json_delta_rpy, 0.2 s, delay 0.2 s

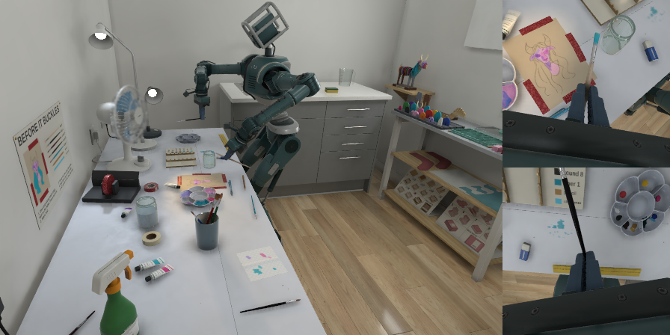R 407 45 178, 0 0 -100, 31 -95 0, 3. L 337 478 114, 39 -43 -81, -74 -67 0, 7. Base. Camera 570 1821 685, -23 -88 -42, -97 23 3

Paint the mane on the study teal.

{"right": {"grip": 0.00}, "left": {"grip": 0.00}, "base": {"forward": -0.1, "left": -0.9, "turn_left": 0.0}}
